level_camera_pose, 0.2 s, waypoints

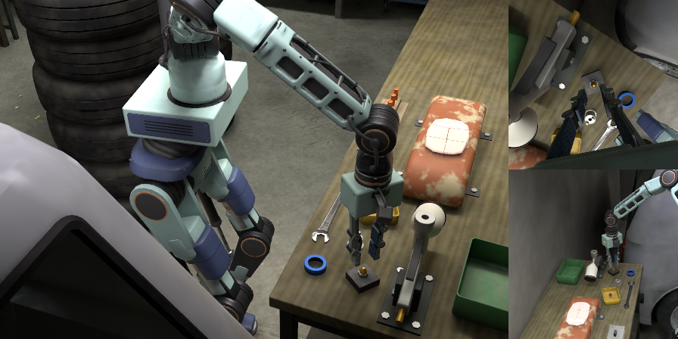R 183 822 802, 0 100 0, -93 0 -36, 29. Base. Camera 899, -2 61 79, 100 4 0
R546705450500600500407500464029 B500500500

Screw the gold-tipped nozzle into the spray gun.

R545706448500600499404500472029
